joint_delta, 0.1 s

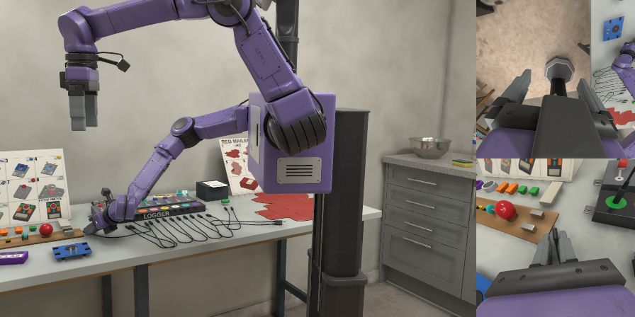R joints 79 30 53 72 -136 -74 -33, 659 -325 19, 67 -51 -53, -61 -80 0, 19. L joints 156 0 15 79 22 -93 43, 537 151 429, 0 0 -100, 0 -100 0, 94. Torso joints 833. Base. Camera 283 1118 503, -10 -98 -16, -100 9 1

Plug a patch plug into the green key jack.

R500499500499500501499481 B500500500
